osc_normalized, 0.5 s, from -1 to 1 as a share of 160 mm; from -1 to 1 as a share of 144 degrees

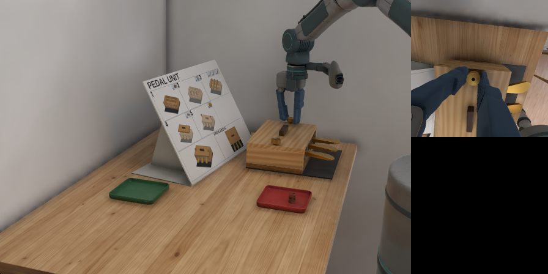R 526 493 96, 1 -2 -100, -14 -99 2, 24. Base. Camera -1160 123 561, 89 35 -30, 38 -93 2

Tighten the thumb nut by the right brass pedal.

[-0.060, 0.056, -0.003, 0.001, -0.007, -0.438, 0.55, 0.000, 0.000, 0.000]
